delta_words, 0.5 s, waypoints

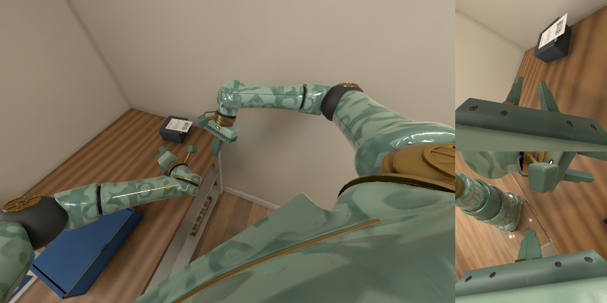R -47 451 337, -28 90 -32, -76 -1 65, 0. L -240 475 354, -57 29 77, 42 91 -3, 32. Base. Camera 1407, 0 80 60, 100 0 0

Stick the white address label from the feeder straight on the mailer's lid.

R near 1 L near 1 tipaway 0 B516496406
